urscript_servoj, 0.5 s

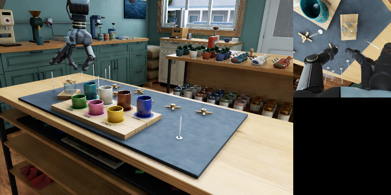R joints 15 48 50 101 140 -52 113, 680 242 150, -4 5 -100, -49 87 6, 22, tips 0 -25 175, 30 123 159, 0 20 176, -30 120 161. Torso joints 574. Camera -6 -642 365, 77 54 -32, 58 -81 3
servoj([0.2608, 0.8308, 0.8671, 1.7706, 2.4361, -0.9137, 1.9645])
rq_move(219)
set_thumb([0.000, -0.025, 0.175])
set_index([0.030, 0.123, 0.159])
set_middle([0.000, 0.020, 0.176])
set_ring([-0.030, 0.120, 0.161])
set_torso([0.574])

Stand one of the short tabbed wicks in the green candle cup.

servoj([0.0843, 0.9945, 0.8424, 1.4440, 2.4389, -1.0317, 1.9386])
rq_move(211)
set_thumb([0.000, -0.026, 0.176])
set_index([0.030, 0.125, 0.157])
set_middle([0.000, 0.024, 0.178])
set_ring([-0.030, 0.123, 0.158])
